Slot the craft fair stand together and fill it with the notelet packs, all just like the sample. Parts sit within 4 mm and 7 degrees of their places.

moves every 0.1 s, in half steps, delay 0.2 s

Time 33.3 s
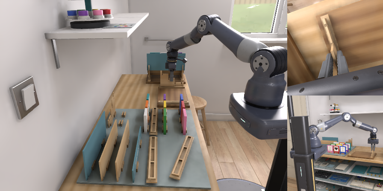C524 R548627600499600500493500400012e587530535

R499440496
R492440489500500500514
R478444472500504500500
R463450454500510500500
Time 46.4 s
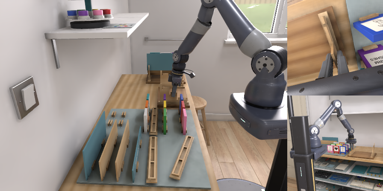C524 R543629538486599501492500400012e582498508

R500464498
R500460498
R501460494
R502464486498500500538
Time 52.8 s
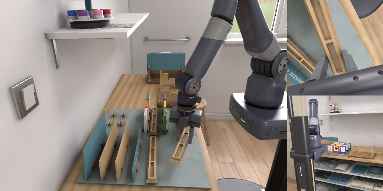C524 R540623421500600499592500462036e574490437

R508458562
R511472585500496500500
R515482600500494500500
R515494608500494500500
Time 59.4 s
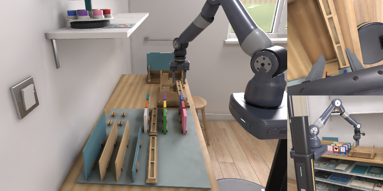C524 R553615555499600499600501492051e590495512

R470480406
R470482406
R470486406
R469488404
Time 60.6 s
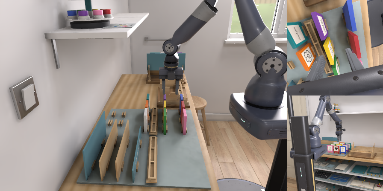C524 R534607493500600500600500493051e584482477

R470512408
R468516408
R470520408
R470526406
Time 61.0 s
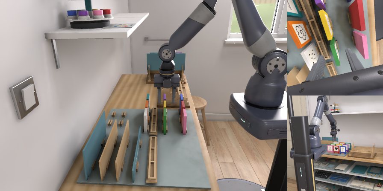C524 R527609472500600499600500494051e579483468

R470532406
R468536408
R470542408
R470548406
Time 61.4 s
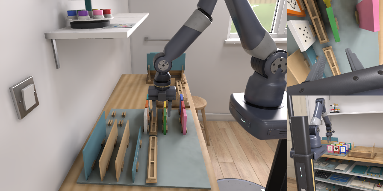C524 R520616451500600499600500494051e572488457

R472548408
R471546412
R476542423
R481536440
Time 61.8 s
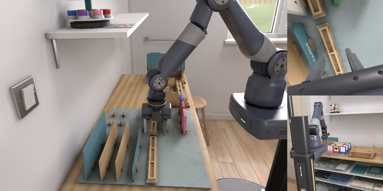C524 R514626431500600499600500494051e563498445

R488526462
R495516481
R499506496
hold
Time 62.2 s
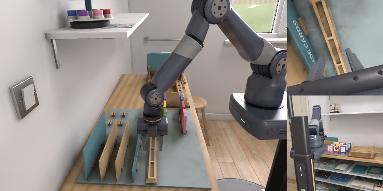C524 R510634419500600499600500494051e558507437

R502498502
hold
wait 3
R503498505
hold
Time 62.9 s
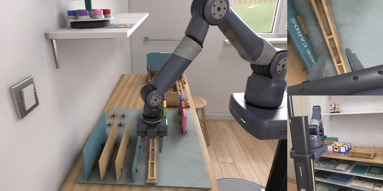C524 R510634419500600499600500494051e558507436

hold
hold
R502522502500498500500
R502542500
R502542500
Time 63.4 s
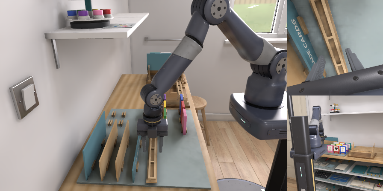C524 R510634419500600499600500494051e558507436

R502526500
R502512502
hold
hold
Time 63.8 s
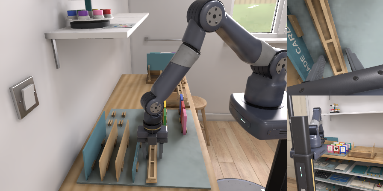C524 R510642419500600499600500495051e554513435

R502498500500500500477
hold
hold
R502498502
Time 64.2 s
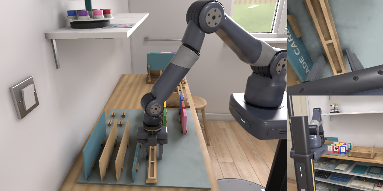C524 R510643419500600499600500495046e554513435

hold
hold
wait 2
R502480502
R502458502
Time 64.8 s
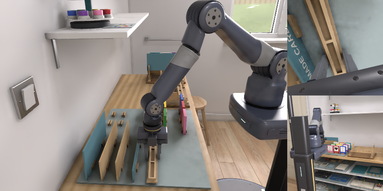C524 R510643419500600499600500495036e554513435

R502440500
R502428502
R503420507
R508418515
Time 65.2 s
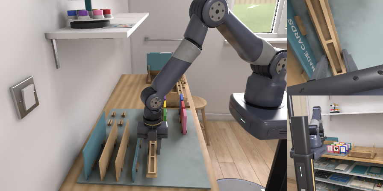C524 R510635419500600499600500495036e557508436

R519422535
R527428557
R538446577
R546462590
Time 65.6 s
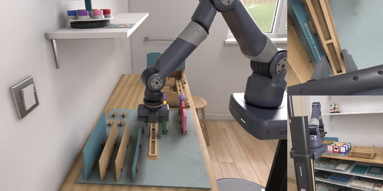C524 R512618423500600499600500495036e566496441

R547480597
R549492599
R549504599
R547510599502502500500
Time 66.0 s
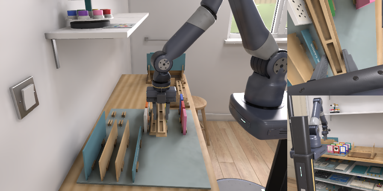C524 R521609441500600499600500495036e575486451

R547512601
R547512601
R547510601
R545506598
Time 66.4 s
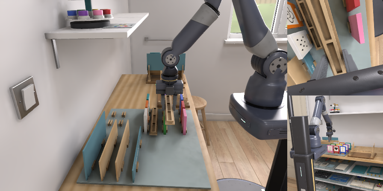C524 R530611463500600499600500494036e579483462

R543502598
R541498600
R541498602
R539500601
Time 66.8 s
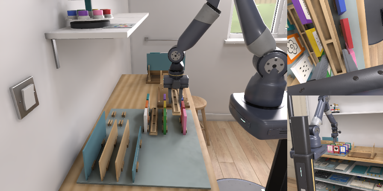C524 R540613485500600499600500494036e582482474

R536500603
R534498605
R530492604
R526488605500502500500
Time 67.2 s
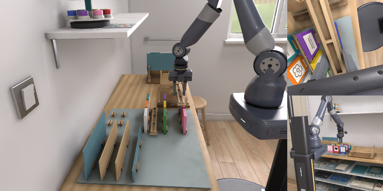C524 R548613507500600499600500494036e587483485

R520488606
R513490607
R504494606
R495498607
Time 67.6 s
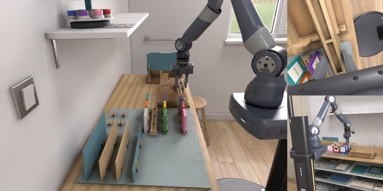C524 R554611530499600498600501493036e591485497

R485508605
R476520599
R472532585502502500500
R475540567
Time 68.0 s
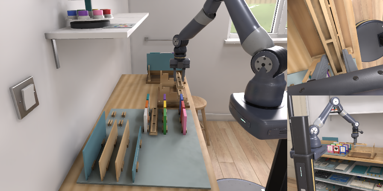C524 R552611554499600498600500493036e591493509

R484536540502500500500
R491524519
R497510506
hold
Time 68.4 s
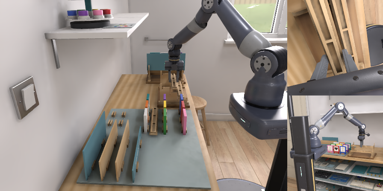C524 R547619569500600499600500493036e586505519

hold
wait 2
R500498498
R499498496
hold
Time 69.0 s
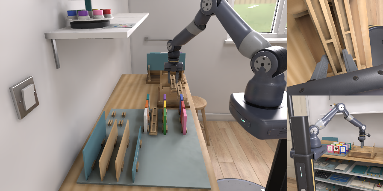C524 R547620570500600499600500493036e586506519

hold
R500498498
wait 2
R502500498
R503502496
R503506496
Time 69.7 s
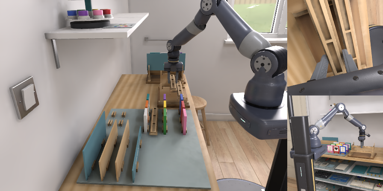C524 R546620569500600499600500493036e585506519

R502508498
R502508498
R500506500
R500504500
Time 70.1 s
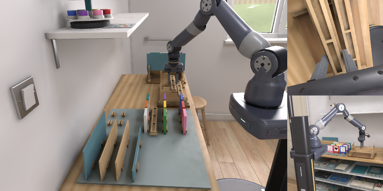C524 R547622569500600499600500493036e585506520

R500502498500500502500
hold
hold
R502500498500500500510
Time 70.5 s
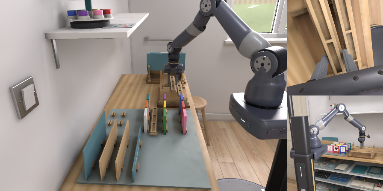C524 R546623569499600499600501493036e585507520

R502500498500500500509
hold
hold
hold
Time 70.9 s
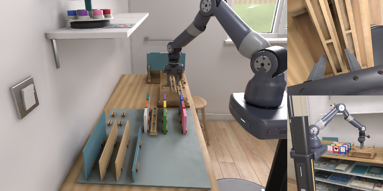C524 R547623569499600499600501493045e585507520

hold
R500478500
R500458498
R501450494
R502456484500500500465
R500460462
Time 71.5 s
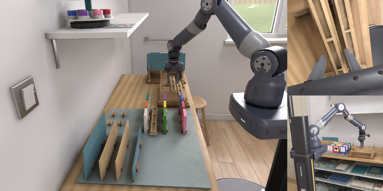C524 R547619569499600499600501493045e586505519

R500466437
R497472415
R496478400
R493482394
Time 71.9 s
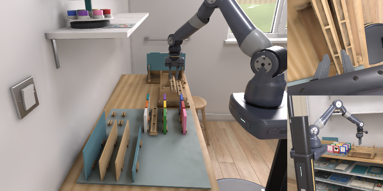C524 R547611561499600499600501493023e588497512

R489484391
R480488394
R472492398
R463496399
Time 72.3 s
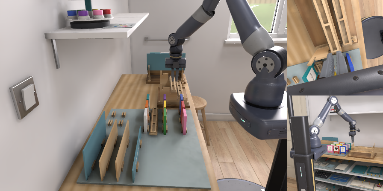C524 R545606539499600499600501493010e589487499

R457500402
R448504407
R441508414
R436514417500500498500
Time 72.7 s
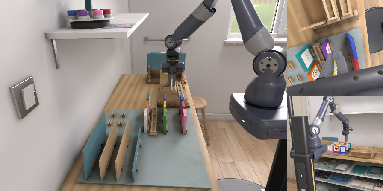C524 R537606516499600499600501493010e586484487

R436518419
R442526430
R452532446498500502500
R470538469
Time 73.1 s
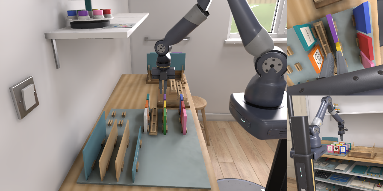C524 R524609498500600500600500493010e577487479

R486546484
R497556495
R500560500
R502560500
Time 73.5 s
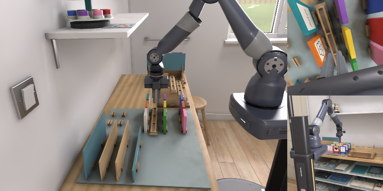C524 R517617489500600499600500493010e569493476

R502554500
R502540500
R502526500
R502512500
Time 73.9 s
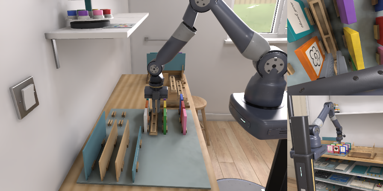C524 R517630489500600499600500493010e562501478

hold
hold
hold
hold
